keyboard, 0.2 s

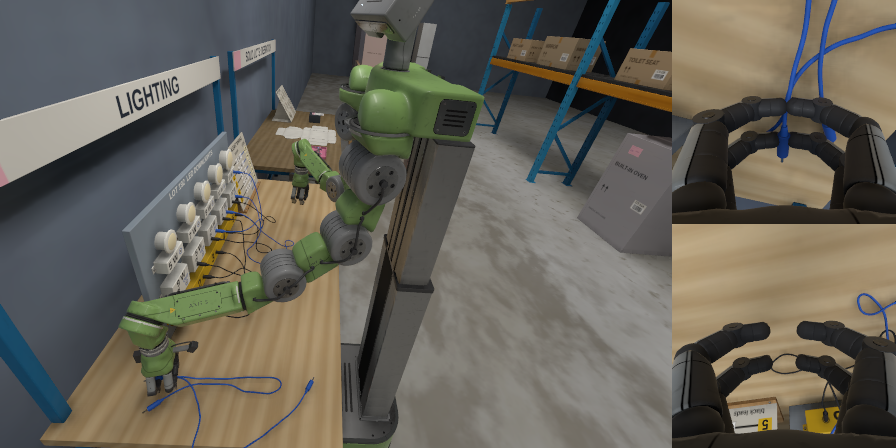R -98 718 1294, 0 100 0, -17 0 -99, 22, tips 18 -19 131, 18 19 131, -18 19 131, -18 -20 131. L -363 831 478, -2 100 6, 26 6 -96, 0, tips 19 9 130, 18 -5 130, -18 -11 129, -18 11 129. Base. Camera 1636, 5 54 84, 100 -10 0

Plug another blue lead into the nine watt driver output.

R> x1 L> r2 w1
